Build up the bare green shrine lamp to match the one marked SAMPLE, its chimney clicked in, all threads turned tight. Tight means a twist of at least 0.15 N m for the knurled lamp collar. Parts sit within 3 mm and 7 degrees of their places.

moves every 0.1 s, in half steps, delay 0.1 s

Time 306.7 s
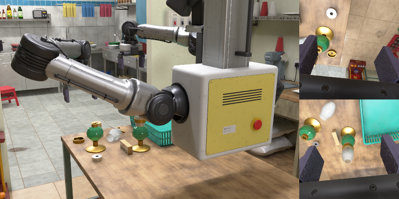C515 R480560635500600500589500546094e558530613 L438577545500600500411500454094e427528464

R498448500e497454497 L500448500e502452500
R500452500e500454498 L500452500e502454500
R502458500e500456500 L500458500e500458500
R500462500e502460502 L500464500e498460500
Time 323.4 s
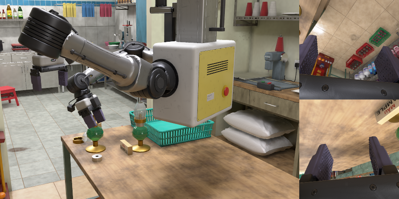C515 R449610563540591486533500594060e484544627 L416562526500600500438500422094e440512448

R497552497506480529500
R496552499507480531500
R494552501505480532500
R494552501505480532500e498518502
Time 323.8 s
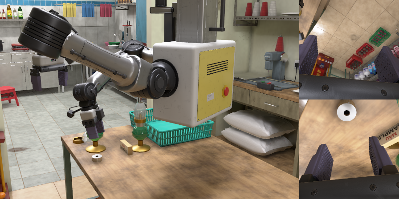C515 R449621562520598496518500598060e483543625 L416562526500600500438500422094e440512448

R494548501504482526500e501536512
R496544501502488518500e501550514
R498532500500494510500e503538514
Re501518506
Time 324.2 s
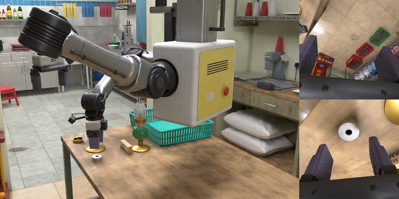C515 R448631562502600500505500600060e483550626 L416562526500600500438500422094e440512448

R500502500
hold
R500500500
R500512500e500516502 Le500500498
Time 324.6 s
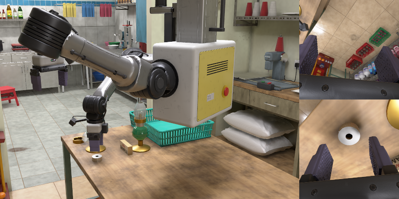C515 R448633562500600500505500600060e483552627 L416562526500600500438500422094e440512448

R500532500e503540505
R500546500e502554502
R500548498
R500542498500500500460
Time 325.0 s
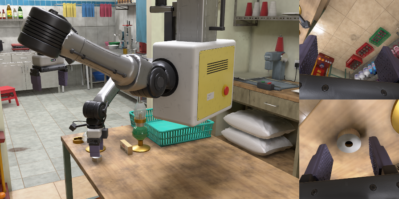C515 R447640562500600500505500600060e483559627 L416562526500600500438500422094e440511448

R500528500500500500460e504530501
R500518500500500500460e505526503
hold
R500502500500500502460
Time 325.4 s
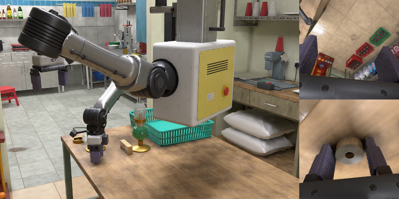C515 R448646562500600500505500600046e484566627 L416562526500600500438500422094e440512448

R500500500500500502460
R500500500500500500490
R500500500500500500490
R500500500500500500490
hold
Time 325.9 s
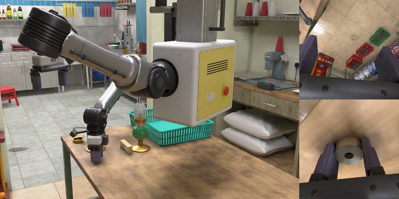C515 R447646562500600500505500600039e484566627 L416562526500600500438500422094e440512448

hold
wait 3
R500476500500498500500 L507514503497492497500
R500448500500494500500 L511526504494484491500
R498420502500486500500 L513534505491478486500
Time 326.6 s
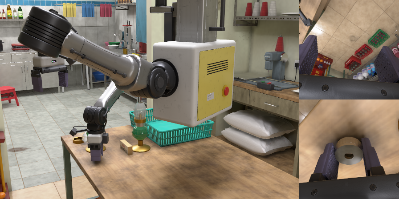C515 R448642561500600500504500600039e484565627 L417564526502600499441500419094e440511448

R498406502500478500500 L514534507490472484500
R499396504500474500500 L516534507490468482500
R498396511500474498500 L516534507490468482500
R493402526500474498500 L516534507491470479500
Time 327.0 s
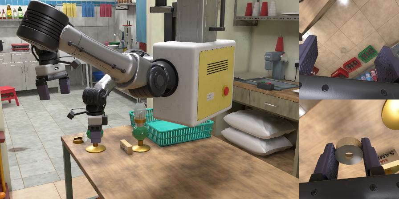C515 R447622562499600500488500599039e484553631 L420571527515599493459500409094e437508454

R489412545500474500500 L516534507493470479500
R486426566500474500500 L516534509495468478500
R485444581502474500500 L517532511498468480500
R480460588500474500500 L514532509497468478500
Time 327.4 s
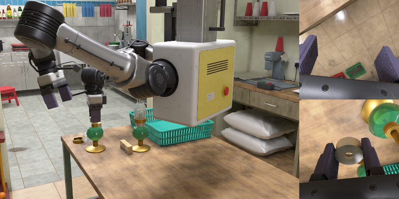C515 R445605573500600500469500595039e488542639 L424578529531595494481500402094e434508458

R480474588500476500500 L514534509497468478500
R485494571500482500500 L515534511499468478500
R491510545502490500500 L517532511502470479500
R496512519 L516532509502470479500
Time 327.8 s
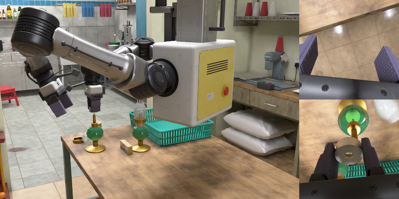C515 R442601590500600500455500589039e495541650 L427586532547588502504500400094e430512460

L514532509504468479500
L513532512506468478500
L513534512506468480500
L513534512506468480500
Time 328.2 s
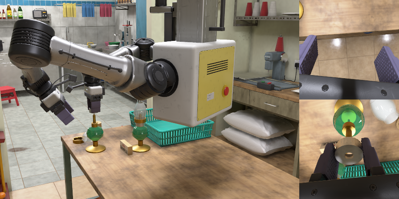C515 R441602591500600500454500589039e495541651 L430592534558580516527500404094e428519457

L513532514508470480500
L513530514510470479500
L513532512510468481500
L511532512513468483500
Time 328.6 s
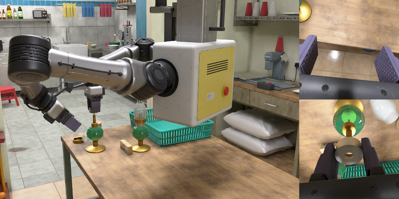C515 R441602591500600500454500589039e495541651 L433599536563569534548500412094e427528453

L511532514513468483500e514572462
L511532514513468483500e521584457
L511532514515468484500
L509530512515468484500
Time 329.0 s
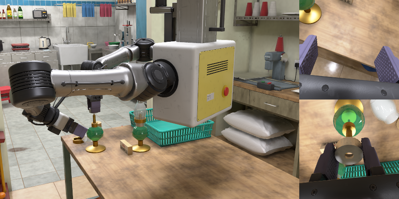C515 R441602591500600500454500589039e495542651 L435606539561557555567500426094e430542445

L507530513515468486500
L507532513518468488500e543590464
L509532514518470488500e547584470
L507532515518470488500e551584473
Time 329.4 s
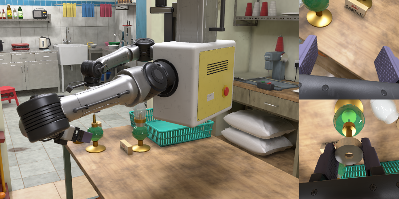C515 R441602591500600500454500589039e495542651 L437613542551544574582500443094e438561437

L506530517520468490500
L507530515521468491500
L505530515519468492500
L503530516519468494500
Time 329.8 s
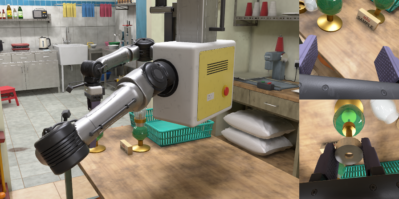C515 R441602591500600500454500589039e495541651 L438619545535528589593500464094e450579432

R500500500 L504528518521468493500
L505526522522468495500
L503526524520470498500
L500520527514478499500
